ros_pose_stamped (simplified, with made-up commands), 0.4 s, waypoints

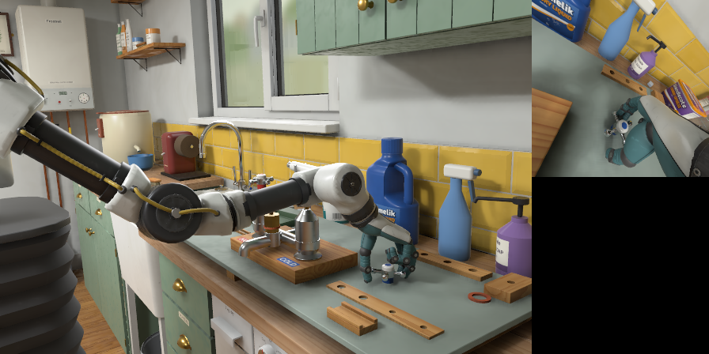R 643 -415 57, 0 0 -100, 93 -37 0, 63, tips 15 8 124, 23 88 125, 6 86 125, -10 40 65, -21 40 58. Base. Camera -68 -944 416, 61 77 -18, 78 -63 -4
pose: {position: {x: 0.6427, y: -0.4153, z: 0.0572}, orientation: {x: -0.827, y: -0.562, z: -0.001, w: 0.000}}
gripper: {position: 0.0635}
thumb: {thumb_x: 0.0147, thumb_y: 0.0083, thumb_z: 0.1242}
index: {index_x: 0.0233, index_y: 0.0879, index_z: 0.1253}
middle: {middle_x: 0.0062, middle_y: 0.0856, middle_z: 0.1248}
ring: {ring_x: -0.0100, ring_y: 0.0405, ring_z: 0.0650}
little: {little_x: -0.0213, little_y: 0.0398, little_z: 0.0581}
base: {forward: 0.0000, left: 0.0000, turn_left: 0.000}

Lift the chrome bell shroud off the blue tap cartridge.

pose: {position: {x: 0.6231, y: -0.4085, z: 0.1153}, orientation: {x: -0.828, y: -0.561, z: -0.002, w: -0.002}}
gripper: {position: 0.0668}
thumb: {thumb_x: 0.0146, thumb_y: 0.0055, thumb_z: 0.1242}
index: {index_x: 0.0233, index_y: 0.0871, index_z: 0.1248}
middle: {middle_x: 0.0061, middle_y: 0.0874, middle_z: 0.1245}
ring: {ring_x: -0.0099, ring_y: 0.0403, ring_z: 0.0664}
little: {little_x: -0.0215, little_y: 0.0387, little_z: 0.0598}
base: {forward: -0.0001, left: -0.0002, turn_left: 0.000}
